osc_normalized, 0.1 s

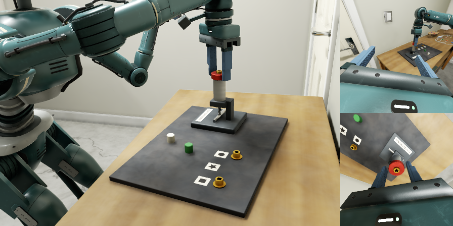R 569 -78 147, 1 0 -100, -56 83 -1, 52. L 452 294 269, 66 -75 -8, -73 -62 -26, 110. Base. Camera 591 -880 380, -17 91 -39, 98 16 -6

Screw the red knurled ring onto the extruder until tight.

[0.000, 0.000, 0.000, 0.000, 0.000, 0.000, 0.35, 0.000, 0.000, 0.000, 0.000, 0.000, 0.000, -1.00, 0.000, 0.000, 0.000]
